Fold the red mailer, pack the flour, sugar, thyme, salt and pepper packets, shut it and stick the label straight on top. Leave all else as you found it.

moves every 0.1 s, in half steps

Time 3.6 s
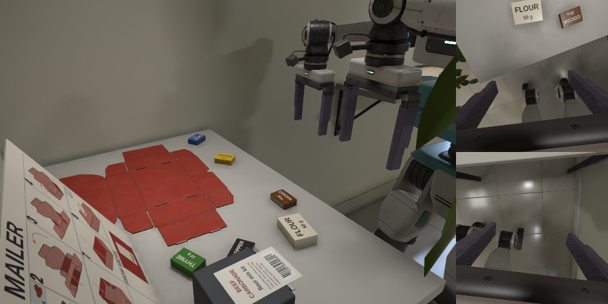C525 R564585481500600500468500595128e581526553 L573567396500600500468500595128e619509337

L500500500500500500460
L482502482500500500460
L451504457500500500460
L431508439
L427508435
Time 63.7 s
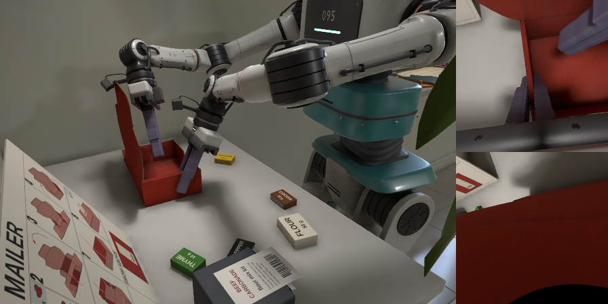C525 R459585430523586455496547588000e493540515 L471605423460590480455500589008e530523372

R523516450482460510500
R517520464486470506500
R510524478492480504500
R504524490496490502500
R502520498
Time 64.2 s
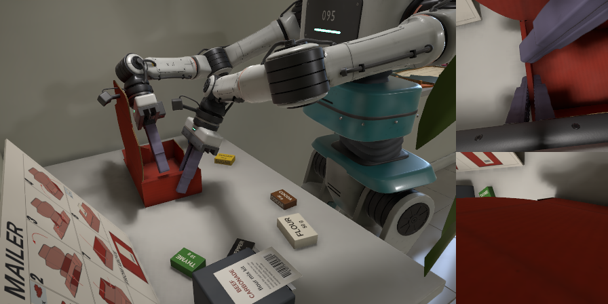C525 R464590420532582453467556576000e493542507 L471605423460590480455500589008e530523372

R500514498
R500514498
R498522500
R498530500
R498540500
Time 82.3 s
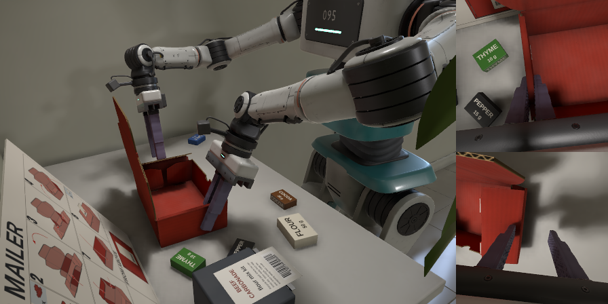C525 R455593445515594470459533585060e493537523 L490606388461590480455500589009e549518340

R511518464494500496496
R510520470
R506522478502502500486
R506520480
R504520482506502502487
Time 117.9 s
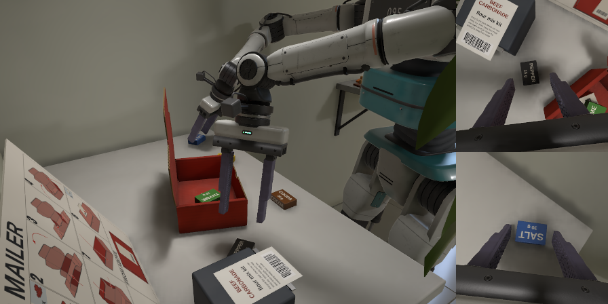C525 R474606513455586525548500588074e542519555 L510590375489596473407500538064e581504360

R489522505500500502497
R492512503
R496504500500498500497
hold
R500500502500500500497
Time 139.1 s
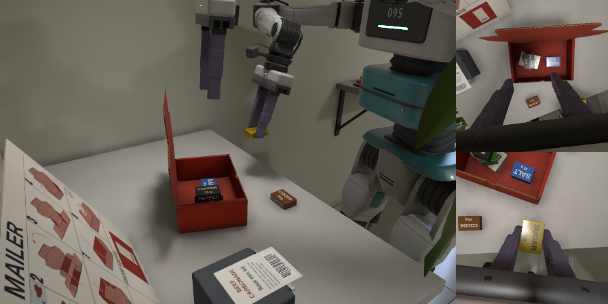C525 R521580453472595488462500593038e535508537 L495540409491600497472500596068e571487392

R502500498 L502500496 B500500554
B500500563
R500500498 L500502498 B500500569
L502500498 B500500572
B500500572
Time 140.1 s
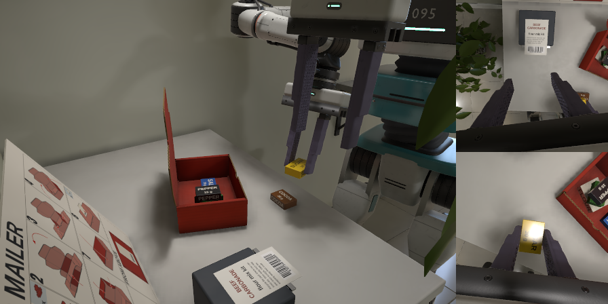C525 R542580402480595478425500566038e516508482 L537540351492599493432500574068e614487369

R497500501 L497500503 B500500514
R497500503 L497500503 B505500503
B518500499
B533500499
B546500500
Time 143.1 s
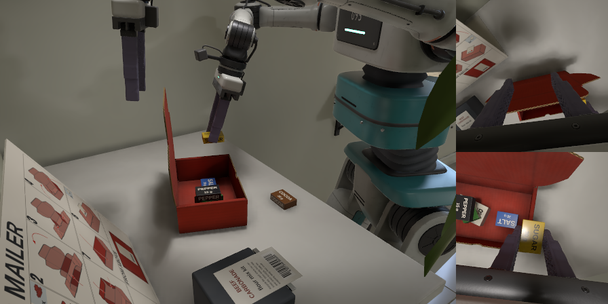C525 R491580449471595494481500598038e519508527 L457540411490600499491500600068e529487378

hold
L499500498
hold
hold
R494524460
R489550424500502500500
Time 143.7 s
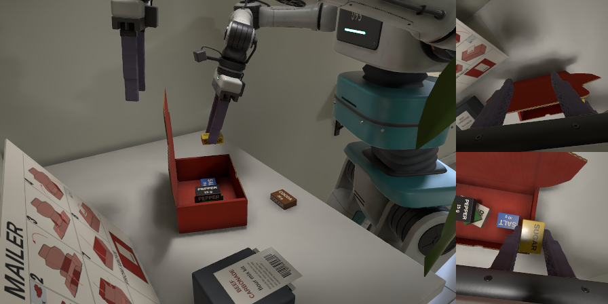C525 R490582445471596495481500598038e518509523 L457540411490599499491500600068e529487378

R491562424
R493562442
R495562466
R497558482498500500500
R499546494
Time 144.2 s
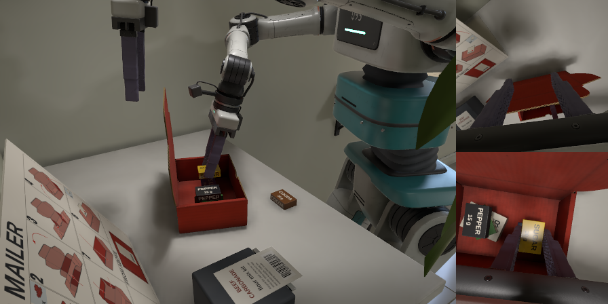C525 R489597432471596495482499598038e515519508 L456540410490600499491500600068e529487378

R500532498
R502520500
R500510500500500500515
hold
R500500500
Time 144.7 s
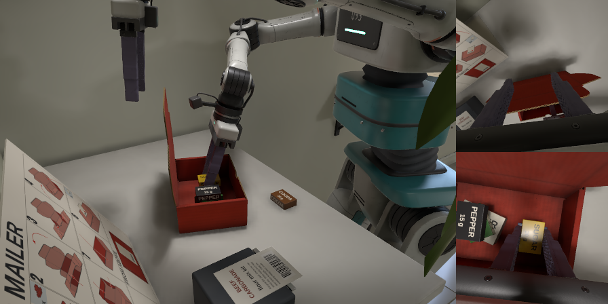C525 R489604432471596495482500598038e516521507 L456540410490600499491500600068e529487378

hold
hold
hold
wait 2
R500496500
R500472500
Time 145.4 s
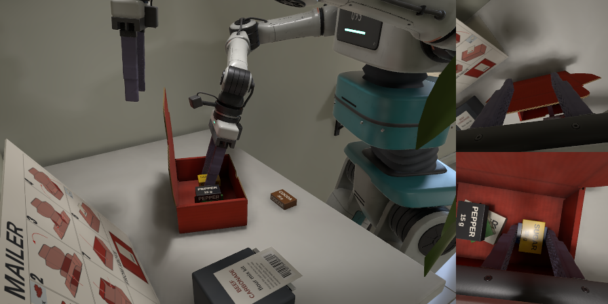C525 R489603432471596495482500598053e516521507 L456540410490600499491500600068e529487378

R500448500 L503496497500502500500
R500442500 L527478483500508500500
R502450500 L551462464502516500500
R500464498 L563472455504520499500
R497476503500498500515 L569498453504522499500
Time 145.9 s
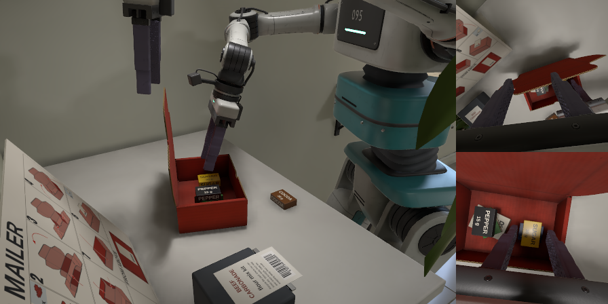C525 R489590431471596495482500598053e515514509 L467534403490599502503499600068e533483362

R488470524501486496500 L571524453502522500500
R479456547501470489500 L569540453502522500500
R475446556503464487500 L563554455503522497500
R473446556503462487500 L555564455503520497500
R475446554503462487500 L544576456503520497500
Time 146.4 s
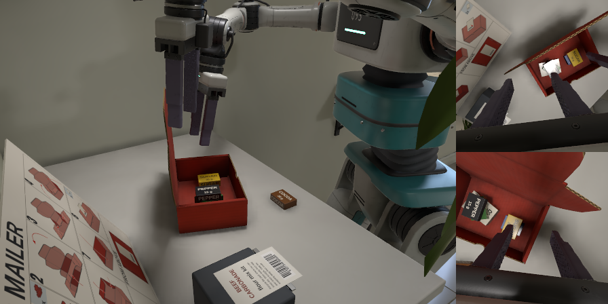C525 R483577444483598490455502589068e517508521 L484548390490599506523497597068e543489336

R475446556503464487500 L537580460501520498500
R476450552503466487500 L532576463501520498500
R481458546503470489500 L525566467502518500500e528528464
R487470530502478493500 L517548477502512500500
R492484518503488495500 L509526487
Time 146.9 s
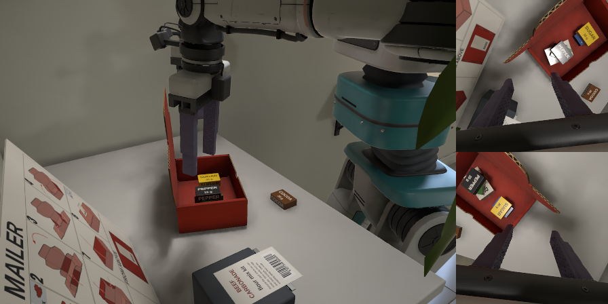C525 R478566455495599488433506574068e520504528 L491565382492599509537495593068e550499325

L503510495500502500500
hold
R500500500500500502500
hold
hold
hold
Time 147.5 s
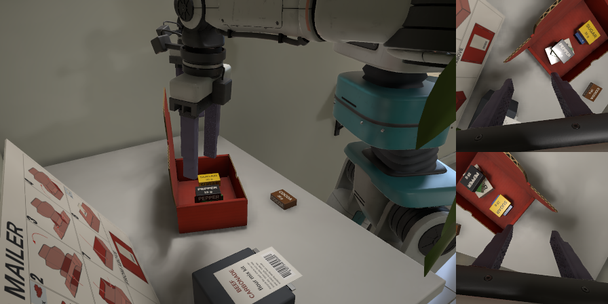C525 R478566456496599489433505574068e520503528 L491566382492599509538495592068e551499324

hold
hold
L502498501
hold
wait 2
R474504494500500498500 L474506494500500498500
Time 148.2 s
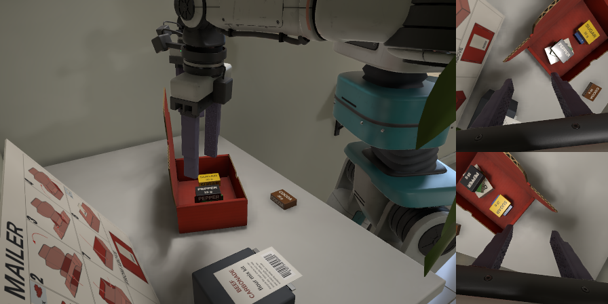C525 R477566456496599489433505574068e520503528 L491565382492599509538495592068e551499324

R448508489 L448510491
R442512482501498498500 L440512493500500498500
R453512479 L451510500500500498500
R472508472 L464506513
R485504467502500501500 L475504525498500500500
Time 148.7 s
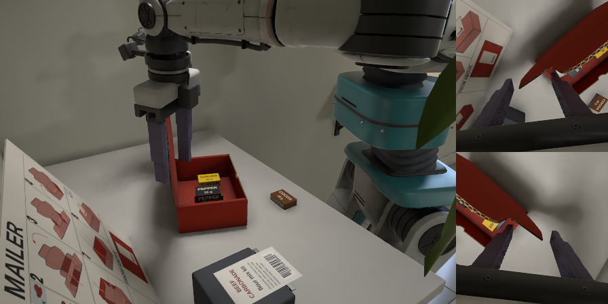C525 R465568450498599490432506573068e516505515 L478568383495599509538494592068e543501332

R495502464502498501500 L485504531498502500500
R502502467502498501500 L491504531498502500500
R502502477 L496502524
R501500487500504502500 L497500513498496500500
R500500494500522498500 L497500505500478500500
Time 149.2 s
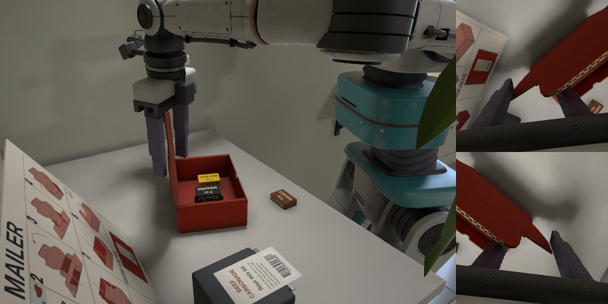C525 R465569444497600492434504575068e515505508 L476568389495600507536496593068e539501338

R503500497499538496500 L499500502501462498500
R506500499500540498500 L504500501501460498500
R506500500500534498500 L507500502501466498500e502488500
R508500500501530498500 L509500504500470498500
R508500500501528498500 L508500506500472498500
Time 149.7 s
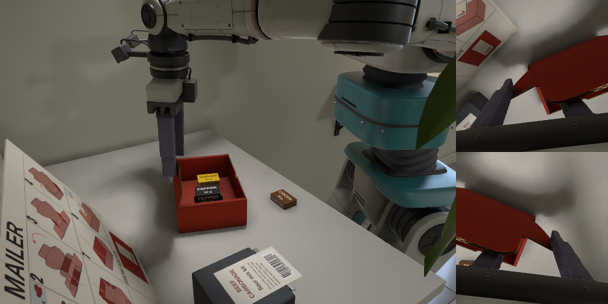C525 R467569444497600493462505592068e515504508 L477569389495600505503495600068e539499338

R510500498502526500500 L508498506500474498500
R509500496502528500500 L506498509500474498500
R509500494502526500500 L506498509498474499500
R510500491502524500500 L507500511498474499500
R512500491502522500500 L505500513500476500500
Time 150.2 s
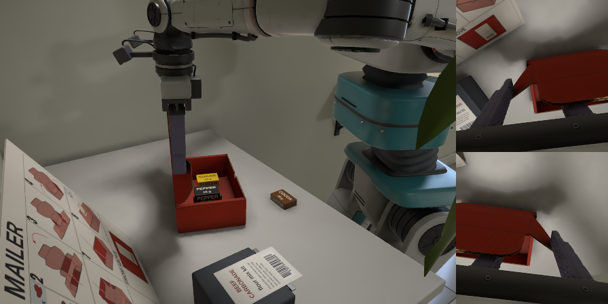C525 R469569443496600496485503599068e515504507 L479569391495600503479496598068e539498339

R512498489501520498460 L505498513500480500460
R512498491501512496460 L507498511499488496460
R513498495502506493460 L510500508498496492460
R514500498503502489500 L512500507501498487460
R514500498502502485500 L512498507504496483460
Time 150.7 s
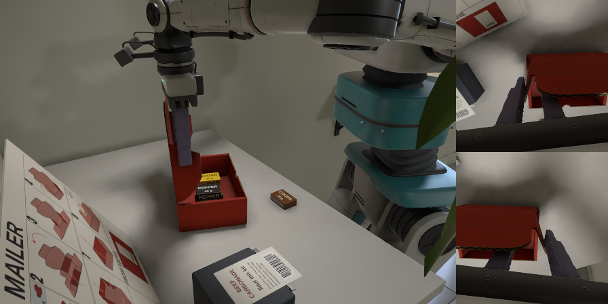C525 R473568442502600499494501600036e515503504 L482568393502600502471499596014e537498342

R510500498502504483460 L509500504504496483475
R508500500502504483472 L509500504502496485500
R508500498501502489500
R504500501500502498500 L506502499
R513504503497502513500 L513508501497498513500
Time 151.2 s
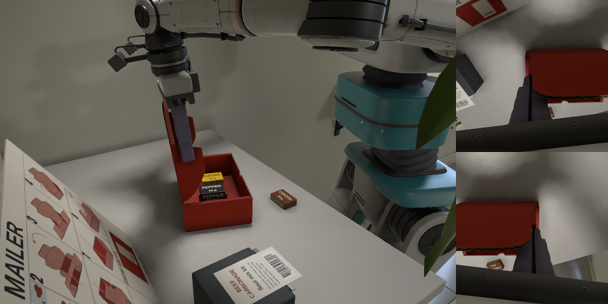C525 R475569442510600501496499600002e515504499 L484568394509600502469501595001e535499345

R521510503497504530500 L524512504492496527500
R528514505494504534500 L528516505492496533500
R526516504494502533500 L526520504493498531500
R524520504496500532500 L526524504493500531500
R524524504496498534500e509496543 L527528501494500533500
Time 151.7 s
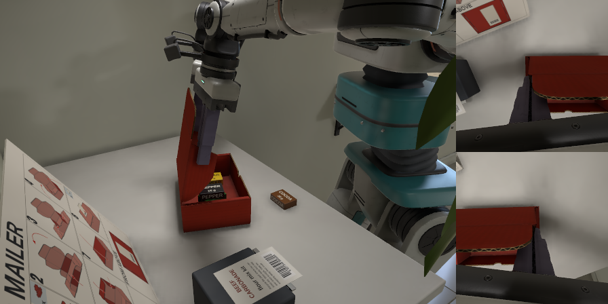C525 R481571443480598496498504600002e516503517 L490571395480598496467497594001e543496334

R524526506496498534500e508496533 L527532501494502533500
R522528507498496532500 L525534500493504531500
R520530507501492529500 L522534498490508527500
R516528506503490526500 L520534497489510523500
R514528507504490524500 L518534497490512519500
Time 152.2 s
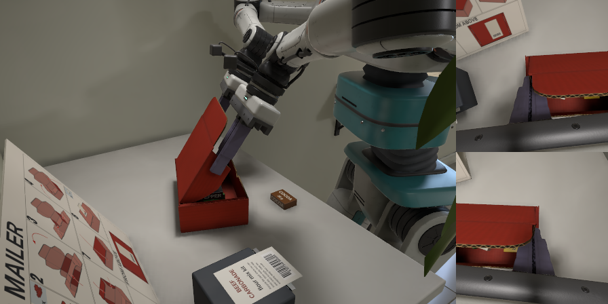C525 R487578445446584490489505599002e518504524 L496577396446584490475496597001e544498331

R512524505507490519500 L514532497489512515500
R507520504507490513500 L510526498492510508500
R503516503507492504500 L507522496494508501500
R500512502504496499500 L503518497497504497500
hold
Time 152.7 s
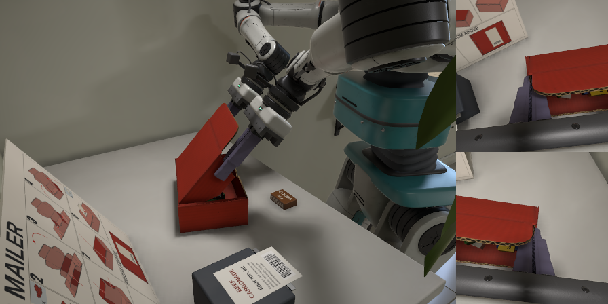C525 R489580446437577488483501598002e518507524 L498579395437577488482500598001e543501333

hold
L500512498501500489520
L500510498503500487500
L500510498503500487500
L504508499
L521490503501502487500
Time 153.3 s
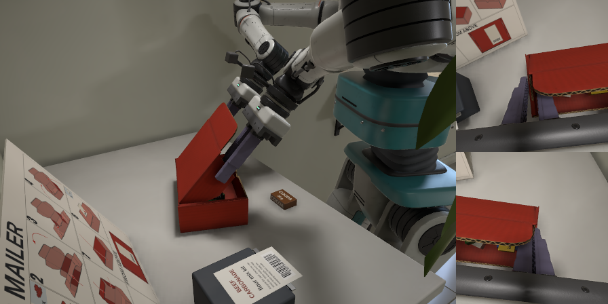C525 R489580445438577488483501598002e518506524 L498580395440579489482500598021e543501332

L539458508498506490500e508464498
L552444511495510489500e511452495
L553440513494516483540e516448498
L545436515490526476540e522442496
L536432520487534472540
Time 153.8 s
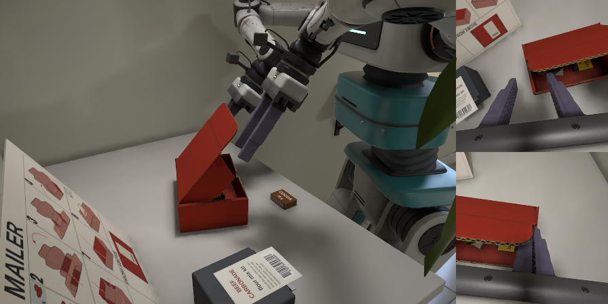C525 R489580445437577488483501598002e518506524 L511565398450586492495507600061e547488331

L511432526485540473538
L486436533487544472500
L466442536487548474500
L454452530488552476500
L448468524488552478500
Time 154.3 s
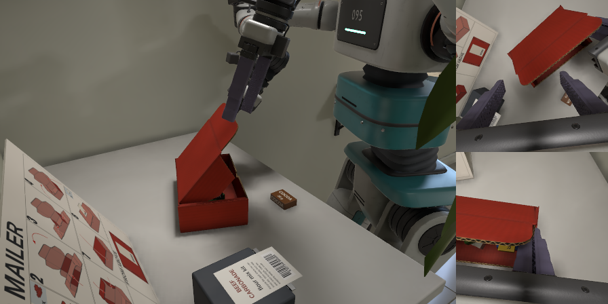C525 R489580445437577488483501598002e518506524 L507548406470595497540515591099e547480336

L447484518488550478500
L449494511489546480500
L455496509492542484500
L470498504496530491500
L484500500497516497500
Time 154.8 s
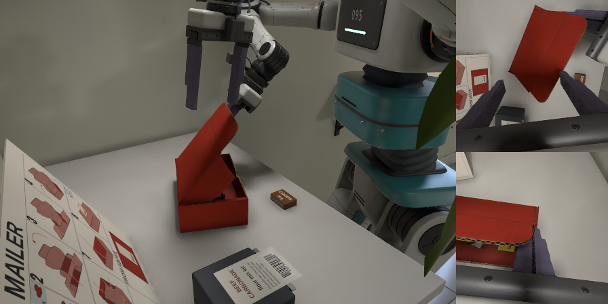C525 R489580445437577488483501598002e518506524 L495545410486599498574512567099e540483345

L492502500498506499500
hold
hold
hold
hold
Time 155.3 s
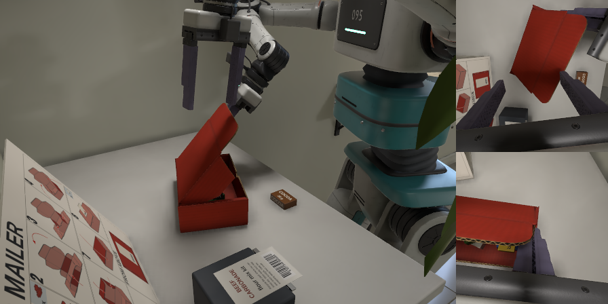C525 R489580445437577488483501598002e518506524 L494546410487599498576512564099e539483346

L499514504
L500528506
L499530504
R500508500503500495520 L499524502
R499506504504500491500 L504522501
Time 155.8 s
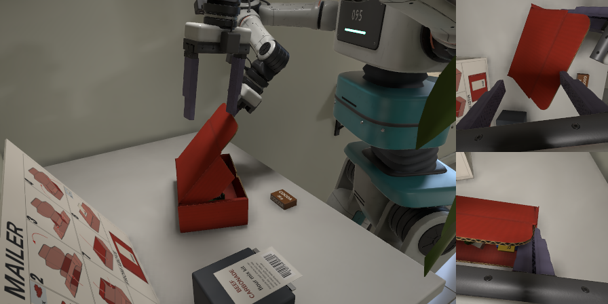C525 R489580445438577489482500598002e518506524 L494552411487599497575512565099e538485346

R500504508503498489500 L509520502e501500498
R504504507503500489500 L506512500
R514508505503500489500
R530518505504500483500 L500504498
R548526508504500474500
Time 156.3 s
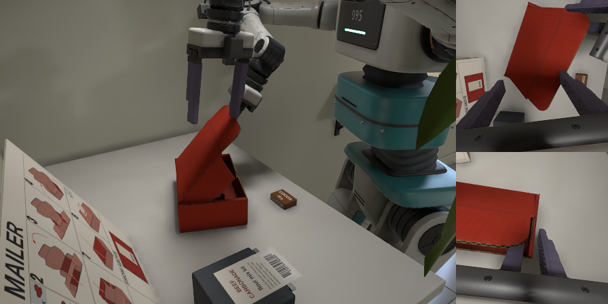C525 R494583447449586491482500598022e519506525 L496553411487599498576511564099e538485345

R552526511504500474500
R547522515504500476500
R535516524503500481500
R521510532501500487500
R506502546491496490500
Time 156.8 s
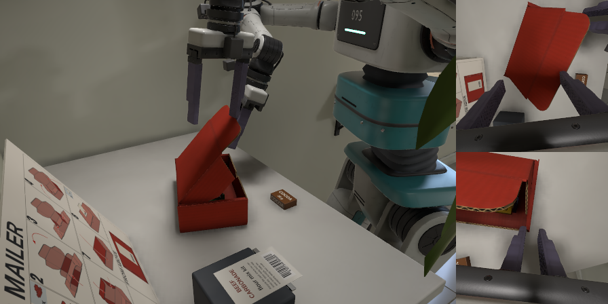C525 R504588454465593492482502598022e520507530 L496553411487599498576511564099e538485345

R494496555483492490500
R484492552483492492500
R480494536488496493500
R486496518493498496500
hold
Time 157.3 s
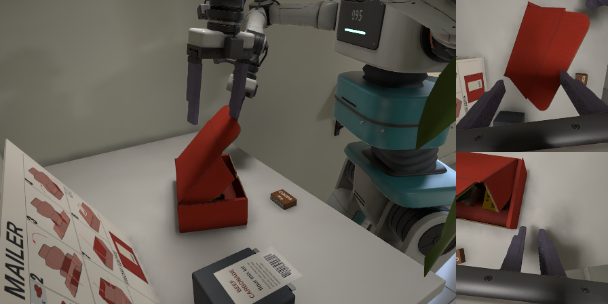C525 R501586464471593479477515596022e532507550 L496554411487599498576511564099e538485345

hold
hold
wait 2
R502502500
hold
hold
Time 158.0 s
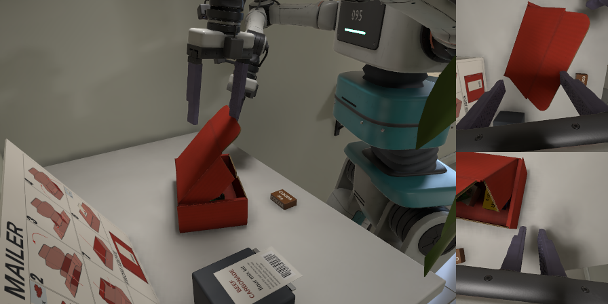C525 R501586464471594479477514596022e532507550 L496554411487599498576511564099e538485345

hold
R456496497499500494538
R411492492495498489500e484490479
R392488490493498487500e477492469
R394488490493498489540e474502463
